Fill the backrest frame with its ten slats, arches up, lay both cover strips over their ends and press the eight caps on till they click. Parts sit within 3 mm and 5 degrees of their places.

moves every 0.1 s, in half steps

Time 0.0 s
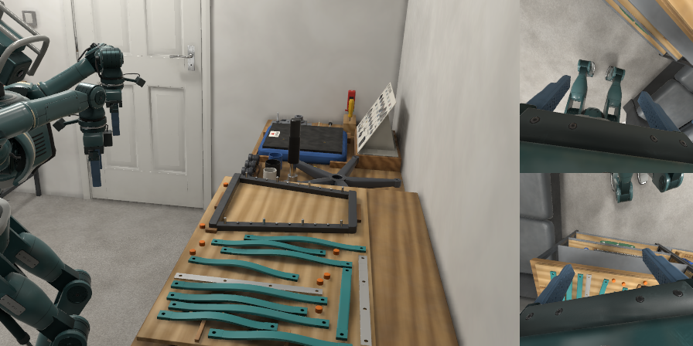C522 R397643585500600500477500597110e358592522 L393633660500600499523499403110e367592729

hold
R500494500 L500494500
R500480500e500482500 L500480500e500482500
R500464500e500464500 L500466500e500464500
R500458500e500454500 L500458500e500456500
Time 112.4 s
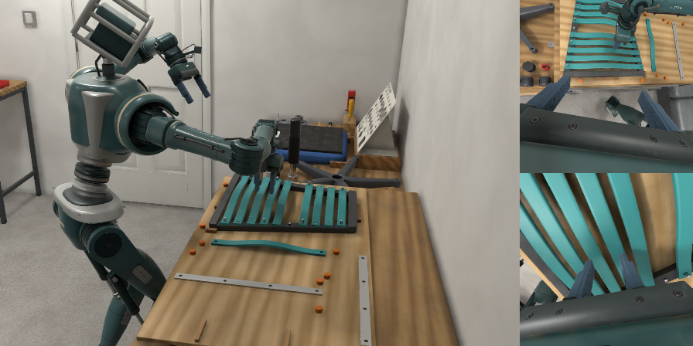C522 R510688667500600499594500465040e495629594 L454620706554579471460494408110e391595786

R529500433500540500500
R529500430500540500500
R527498432500540500500
R529500433500540500500
R528500435500540500500
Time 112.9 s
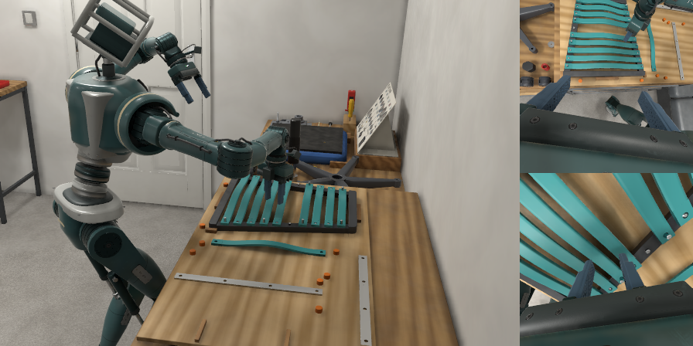C522 R518689649500600500575500433040e488626581 L454620706554579471460494408110e391595786

R528500435500540500500
R528500435500540500500
R528500435500540500500
R526500436500540500500
R528500435498540499500
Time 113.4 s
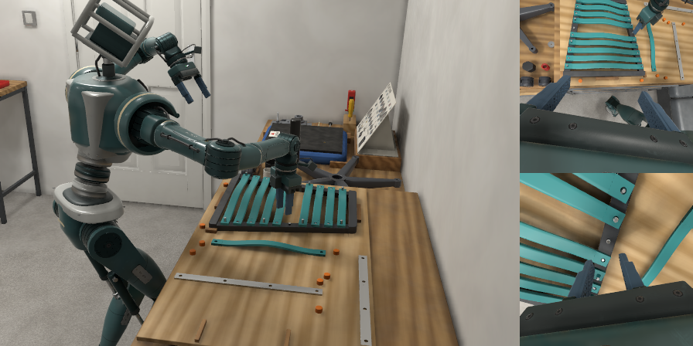C522 R525689632500600500546500411040e481623573 L454620706554579471460494408110e391595786

R528500435498540499500
R528500435500540500500
R529500433500540500500
R529500430500540500500
R529500430500540500500
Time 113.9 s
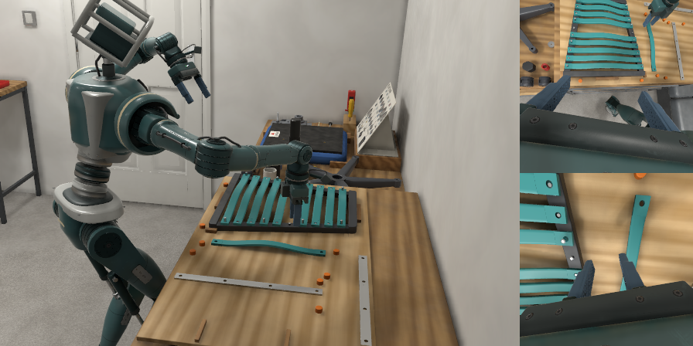C522 R532689614499600500511500401040e475621568 L454620706554579471460494408110e391595786

R527500432500538500500
R528500435498536499500
R522498448500528500500
R515498466500520500500
R508500484
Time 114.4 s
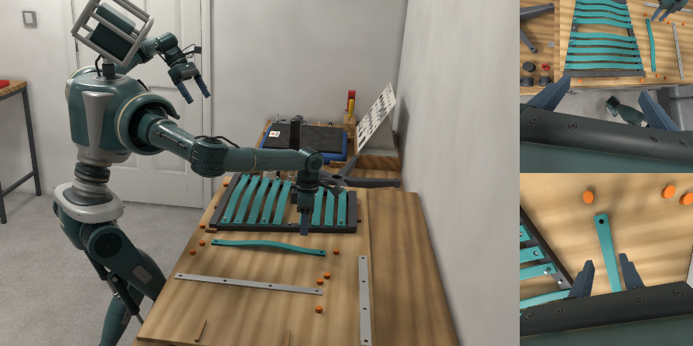C522 R538688602499600500486500401040e473619566 L454620706554579471460494408110e391595786

hold
R500500500
hold
R497500500
R483502502
R465506505
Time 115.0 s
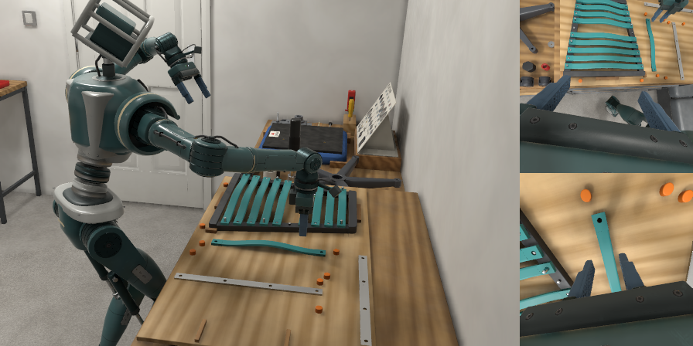C522 R536689601500600500485500401040e472619565 L454620706554579471460494408110e391595786

R434510511e463490472
R410518515e451488468
R405526515
R413534514
R438540509
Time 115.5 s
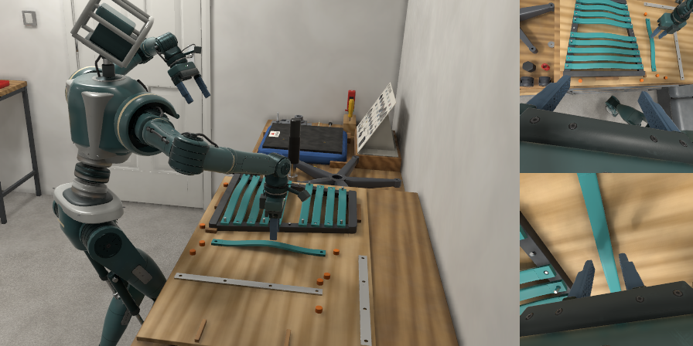C522 R514695605500600500485500401040e461615559 L454620706554579471460494408110e391595786

R467540506
R489538501
R497534500
R501520498
R500508500
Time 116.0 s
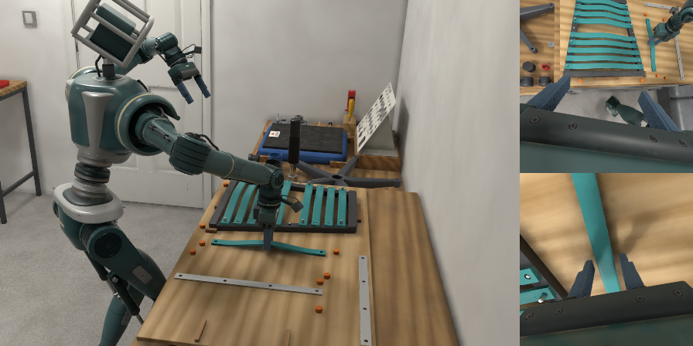C522 R512703605499600500485500401040e462615559 L454620706554579471460494408110e391595786

hold
R500500500500500500460
hold
hold
hold
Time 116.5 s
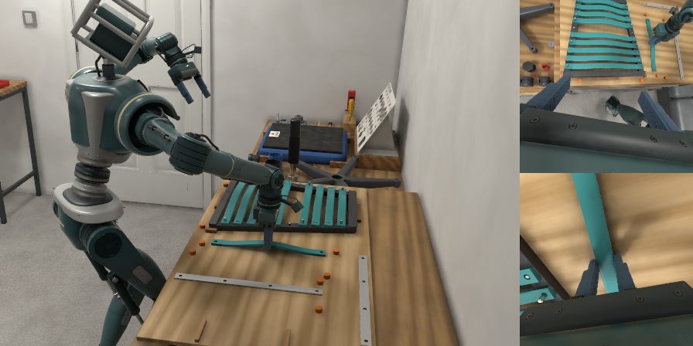C522 R512703605499600500485500401026e462615559 L454620706554579471460494408110e391595786

hold
hold
R500482500
R500464503
R502444507500498500500
R504436511500494500500
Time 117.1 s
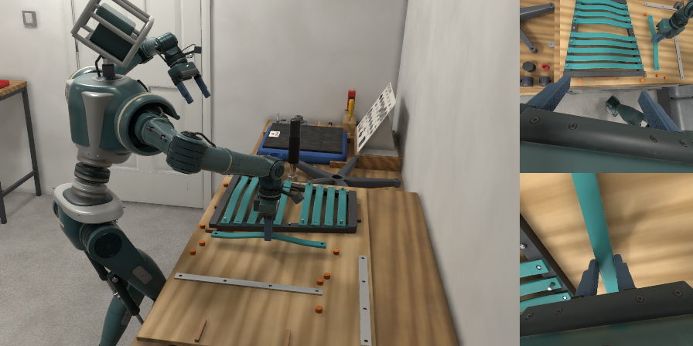C522 R512697605500600500485500401025e460614558 L454620706554579471460494408110e391595786

R508448525500484500500
R512470539499476502500
R518486551499470502500
R521492553500466500500
R520498558501464498500
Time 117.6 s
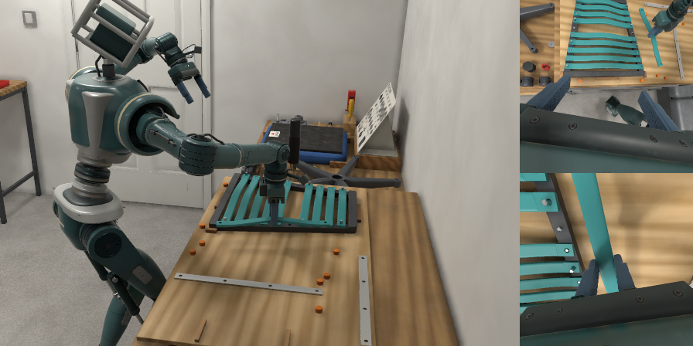C522 R516688617499600499511499401025e466617561 L454620706554579471460494408110e391595786

R521500559501462498500
R521500559500460500500
R520500558500460500500
R520500558500462500500
R520500555500462500500
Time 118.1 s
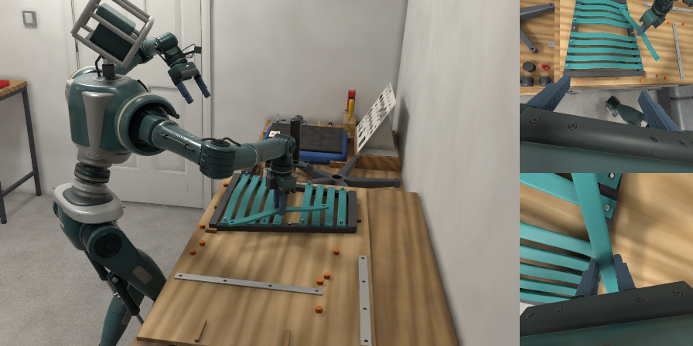C522 R521689632499600499545500410025e478622570 L454620706554579471460494408110e391595786

R520500555500462500500
R520500555501462498500e538510542
R520500558501462498500
R520498558500460500500
R518500556500460500500
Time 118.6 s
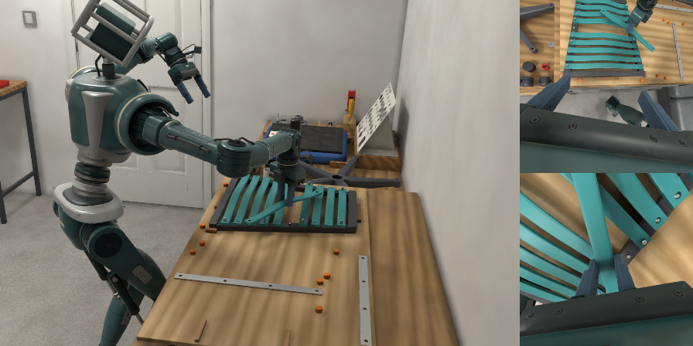C522 R527689647500600499573500432025e488626581 L454620706554579471460494408110e391595786

R520500555500462500500
R520500555500462500500
R520500558500462500500
R520500561501462498500
R520500561501462498500
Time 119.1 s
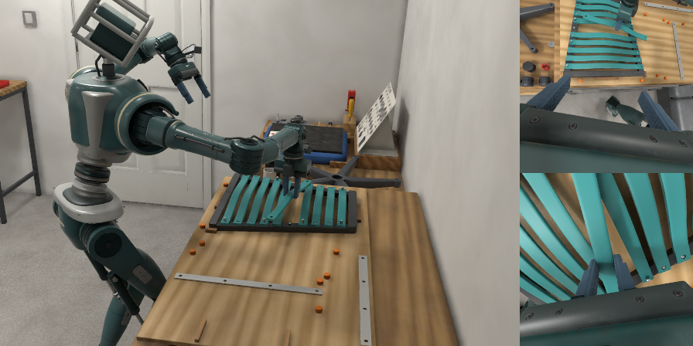C522 R532689662500600499592500461025e495629594 L454620706554579471460494408110e391595786

R521502559500462500500
R520506555500464500500
R515512541500474500500
R510514526501484498500
R504510511
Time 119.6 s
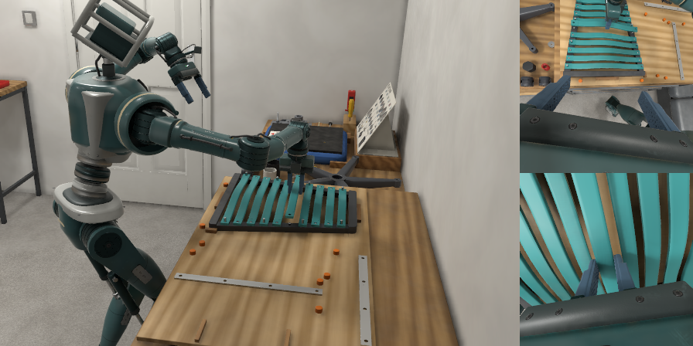C522 R536691673500600500599500484025e500631606 L454620706554579471460494408110e391595786

R500504503
R500500500500500500500
hold
R500500500
R500504500
R500510500
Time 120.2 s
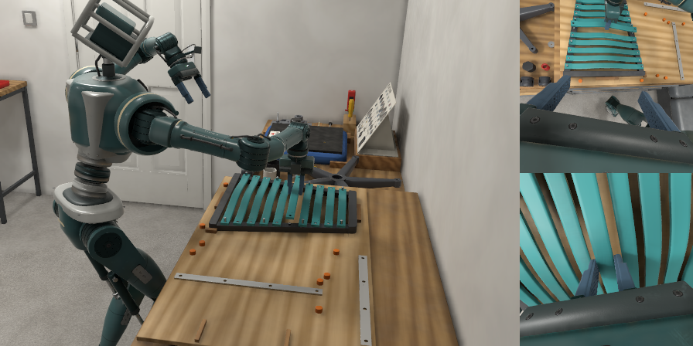C522 R536692673500600500599500485025e500632607 L454620706554579471460494408110e391595786

R500512500499500502500
R499512502
R499512502
R500512500
R498510499
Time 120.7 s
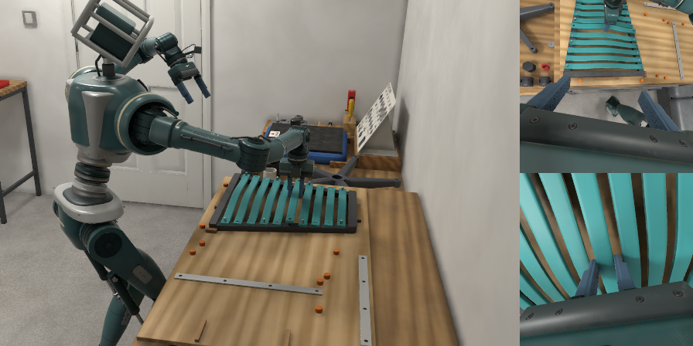C522 R536695673499600499599500485025e500633608 L454620706554579471460494408110e391595786

R498510499
R500512500
R502512501e500498500
R500510500e502496501
R500504500
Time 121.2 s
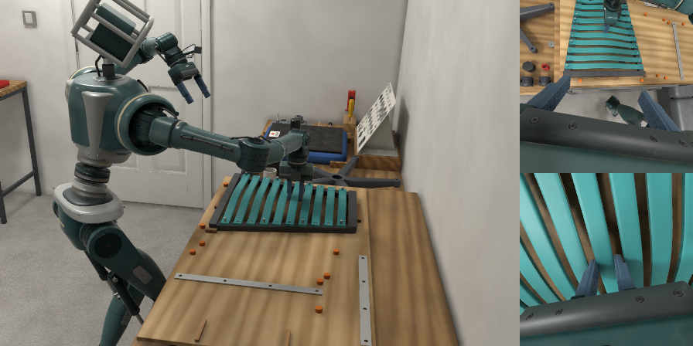C522 R536698673500600500599500485025e500633608 L454620706554579471460494408110e391595786

hold
hold
hold
R501502498500500500510
R501502498500500500505
R500500500
